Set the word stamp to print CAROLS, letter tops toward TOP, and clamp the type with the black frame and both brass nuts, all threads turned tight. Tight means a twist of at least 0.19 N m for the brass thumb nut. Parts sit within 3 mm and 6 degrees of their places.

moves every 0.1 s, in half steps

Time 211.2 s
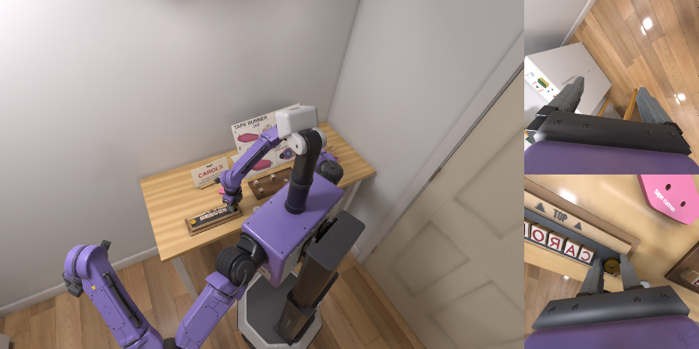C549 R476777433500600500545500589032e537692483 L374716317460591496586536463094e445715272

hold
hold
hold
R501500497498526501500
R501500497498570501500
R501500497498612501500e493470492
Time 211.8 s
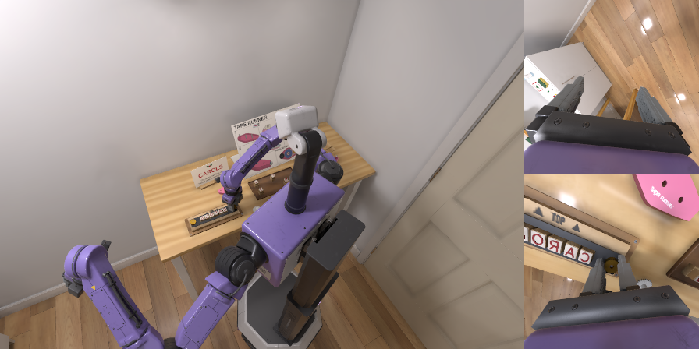C549 R476777433500600500554500584025e536691482 L374716317460591496586536463094e445715272

R499500498500636500500
R499500498500646500500e493464490
R499500498500650500500
R499500498500652500500e489462485
R499500498500652500500
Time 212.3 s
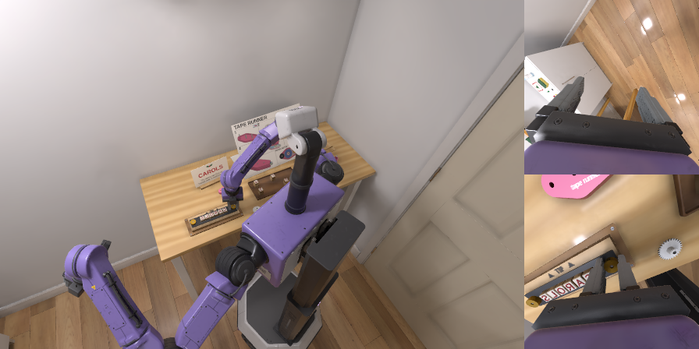C549 R476777433500600500600500502025e534683480 L374716317460591496586536463094e445715272

R499500498500652500500e485458478
R499500498500650500500
R499500498500650500500e486456475
R499500498500650500500
R499500498500652500500e483456467
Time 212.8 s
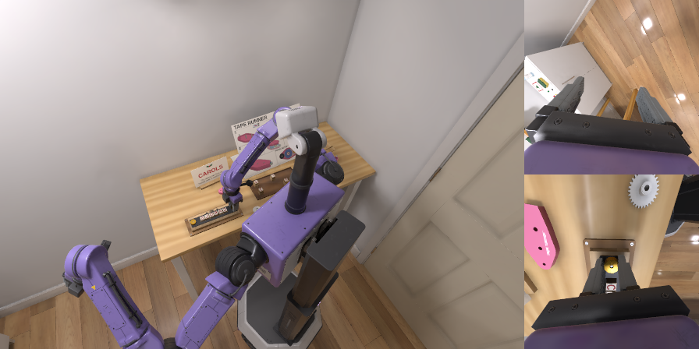C549 R476777433500600500553500415025e531674475 L374716317459591496586536463094e445715272

R499500498500652500500
R499500498500652500500e483452459
R499500498500650500500
R499500498500650500500e481452452
R499500498500650500500
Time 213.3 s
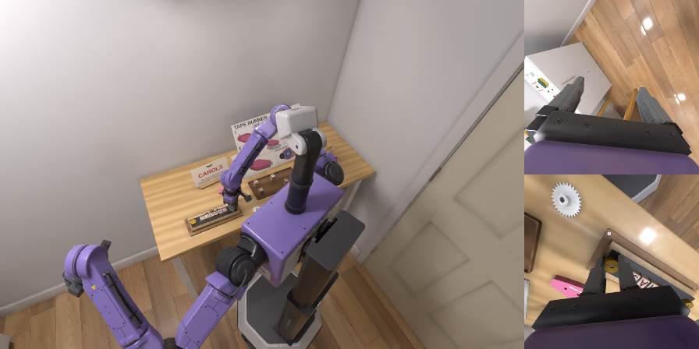C549 R476777433500600500453500412025e527665466 L374716317459591496586536463094e445715272

R499500498500650500500e479454441
R499500498500650500500
R499500498500650500500e480458431
R499500498500652500500
R500500500502652499500e481466426
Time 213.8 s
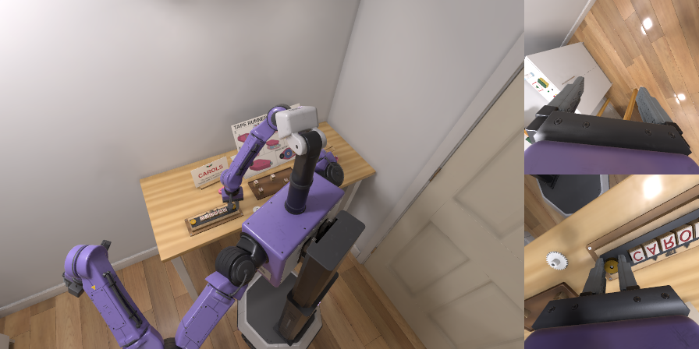C549 R476777433500600499400500495025e523656454 L374716317460591496586536463094e445715272

R500500500502652499500
R501500502502626499500
R501500502500582500500
R501500502500540500500
hold
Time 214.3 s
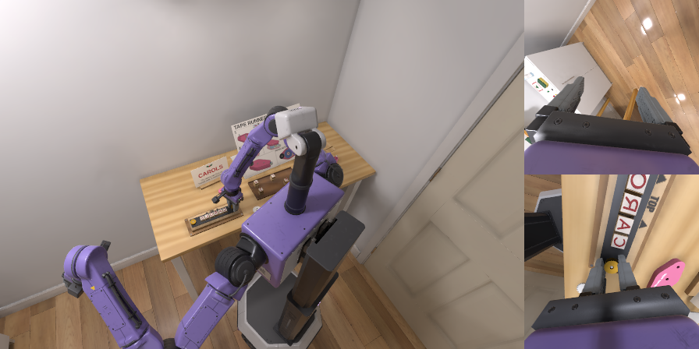C549 R476777433500600500424500565025e521652443 L374716317460591496586536463094e445715272

hold
hold
hold
hold
R500500500500518500500
R500500500500536500500
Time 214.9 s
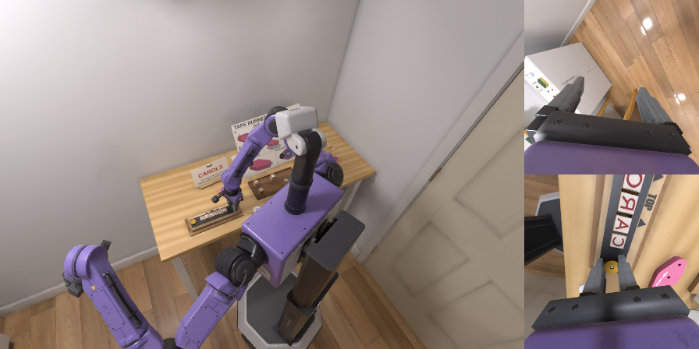C549 R476777433500600500427500569025e521652442 L374716317460591496586536463094e445715272

R500498500500552500500e496494480
R502498499500558500500
R503500501500556500500
R503500501500546500500
R502500499500530500500
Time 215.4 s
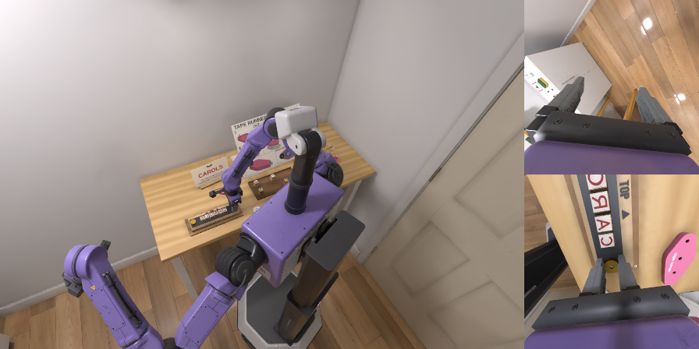C549 R476777433500600500456500590025e520650438 L374716317460591496586536463094e445715272

hold
hold
R502500499500502500500
hold
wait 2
R502500499500500500511
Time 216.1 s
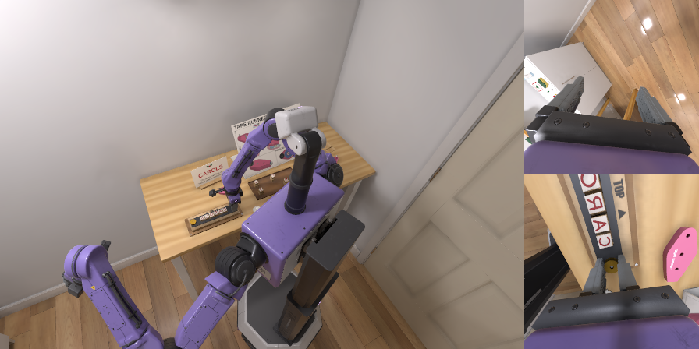C549 R476777433500600500460500592029e520650437 L374716317460591496586536463094e445715272

hold
hold
hold
R498496501500498500500
R498492501500492500500
R498478501501486502500
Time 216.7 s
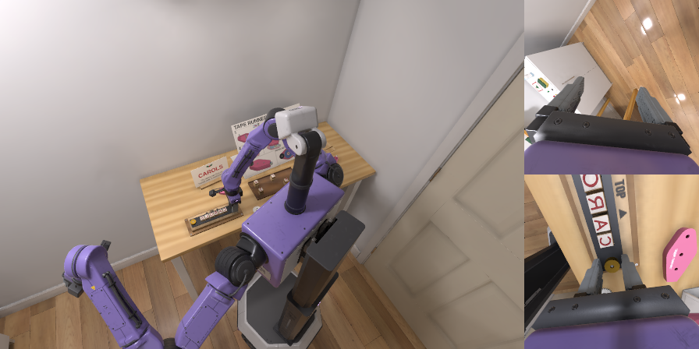C549 R476776433500600500458500591036e520650437 L374716317460591496586536463094e445715272

R501460502501478504500e525472492
R502440514505474509534e543456489
R504428534509472520500e562442489
R505422555513474529500e579438498
R510422572515474535500e589440502
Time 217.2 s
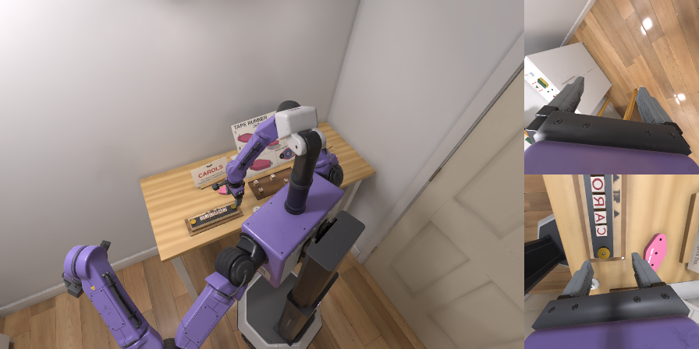C549 R476764439488599504444490582070e529642436 L374716317460591496586536463094e445715272

R511424576518476536500e591446503
R515428575517478534500e589452502
R513438563516482531500
R511452549514486523500
R508470531509490514500
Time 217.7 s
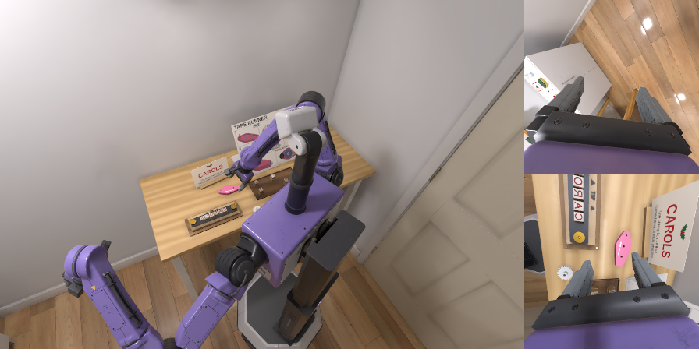C549 R479751452466593511437469571070e545633436 L374716317460591496586536463094e445715272

hold
hold
hold
R501500502
hold
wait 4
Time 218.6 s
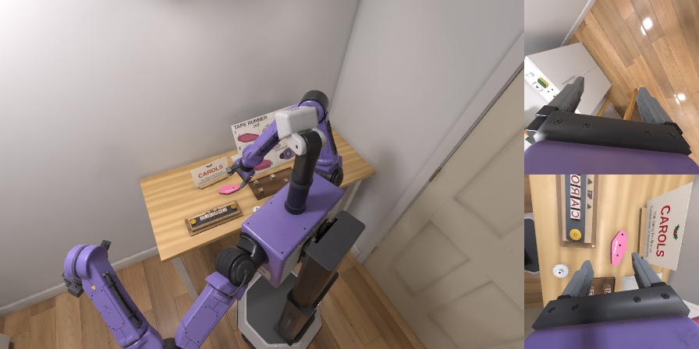C549 R479750453464593512437467570070e547632436 L374716317460591496586536463094e445715272

hold
hold
R500500500501500502500
hold
hold
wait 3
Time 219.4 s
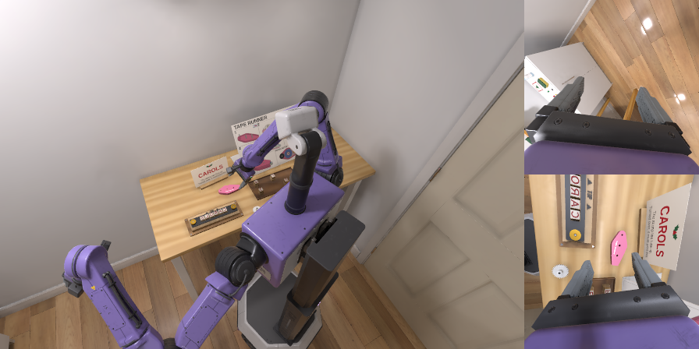C549 R479750453464592512437466570070e547632436 L374716317460591496586536463094e445715272

hold
hold
hold
hold
hold
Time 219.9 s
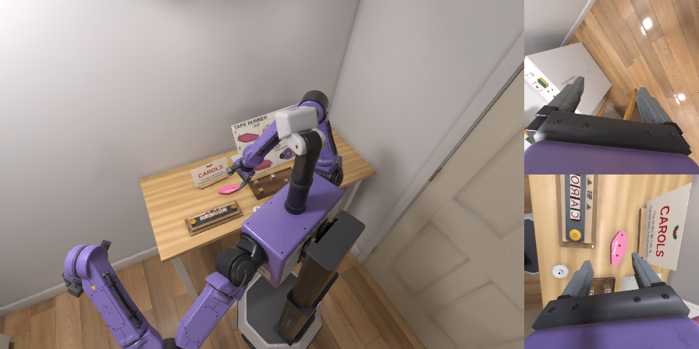C549 R479750453464592512437466570070e547632436 L374716317460591496586536463094e445715272

done
